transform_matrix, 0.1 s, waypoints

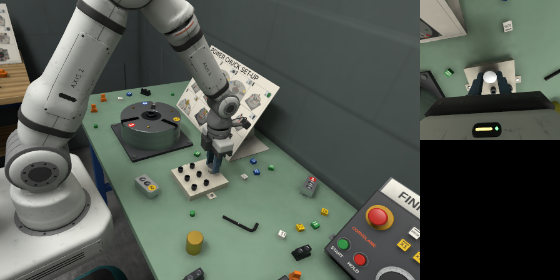R 497 -77 908, 0 0 -100, -18 -98 0, 31. Base. Camera 29 -556 1474, 55 60 -58, 79 -61 12
matrix: 0.983 -0.182 0.002 0.497 -0.182 -0.983 -0.003 -0.077 0.002 0.002 -1.000 0.908; gripper: 0.031
base: 0.000 0.000 0.000

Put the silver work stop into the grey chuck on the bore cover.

matrix: 0.983 -0.186 0.005 0.496 -0.186 -0.983 -0.002 -0.075 0.005 0.001 -1.000 0.928; gripper: 0.000
